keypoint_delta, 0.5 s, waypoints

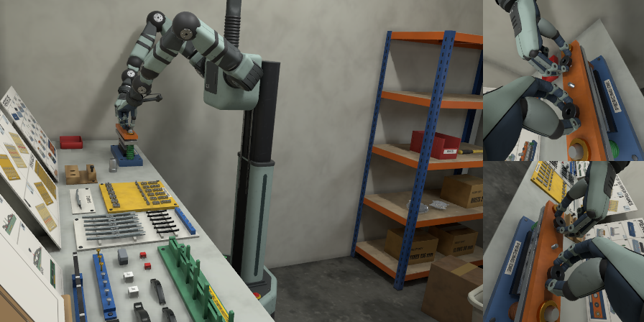R -462 328 1695, -1 100 0, -7 0 -100, 21, tips 13 21 104, 20 55 105, 6 55 105, -8 35 48. L -420 329 1600, 0 100 0, 77 0 -64, 21, tips 12 -22 104, 20 -56 105, 5 -56 105, -8 -35 47. Base. Camera 470, 2 26 97, 100 -8 0

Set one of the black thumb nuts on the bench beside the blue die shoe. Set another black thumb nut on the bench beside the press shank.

R500500501475500473525500523t500512497i499494498m500494498r500500500 L499501499494499535506499467t502489497i499505498m500506498r500499500 B500500500
